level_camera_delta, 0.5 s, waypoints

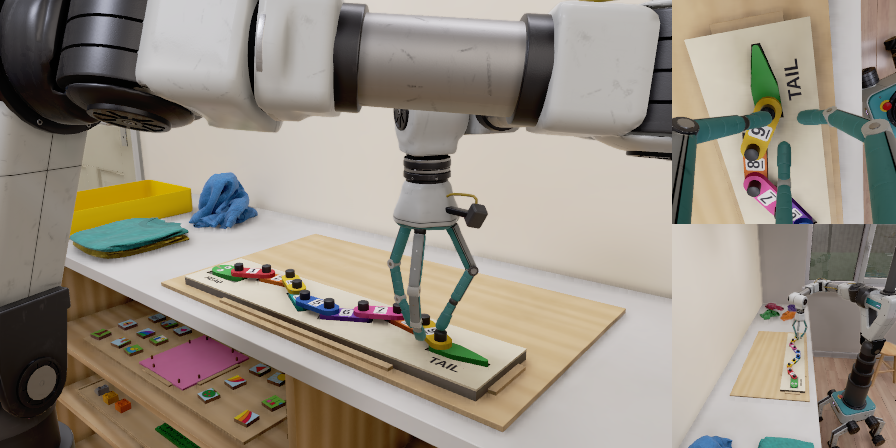R 114 345 732, 0 100 1, -99 1 -14, 32, tips 0 -22 199, 20 12 200, -20 12 200. Base. Camera 409, -1 26 96, 100 2 0

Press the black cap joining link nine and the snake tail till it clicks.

R498510499499500501501t500498502i500500500m501500499 B500500500
